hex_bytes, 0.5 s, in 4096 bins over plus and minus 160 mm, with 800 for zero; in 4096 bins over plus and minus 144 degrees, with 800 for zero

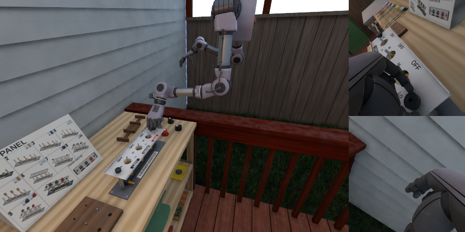R 94 400 1588, 0 100 0, -93 0 36, 96, tips 15 -12 123, 26 105 124, 5 106 125, -16 106 122, -40 102 103. L -140 557 864, -1 100 2, 45 -1 89, 18, tips 15 -23 124, 22 -69 126, 5 -44 74, -11 -40 66, -27 -38 59. Base. Camera 686, -2 49 87, 100 4 0

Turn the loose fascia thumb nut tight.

8008008008008008000008008008008008008008008008008008008008008008007F980D7F5803800777D00800800800800800800800800800800800800800800800800800800
